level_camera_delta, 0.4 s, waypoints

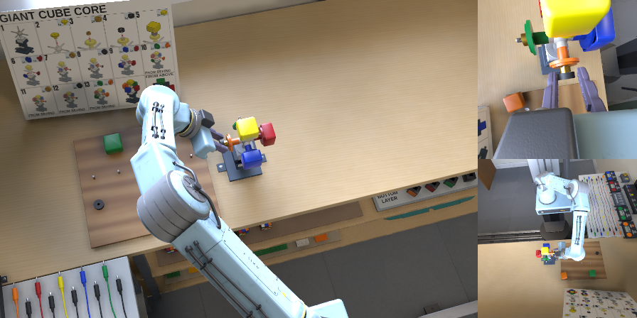R 22 1179 562, 70 72 0, 26 -26 -93, 29. Base. Camera 1336, 6 92 40, 100 -6 0

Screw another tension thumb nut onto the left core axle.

R498505505500501500500 B500500500
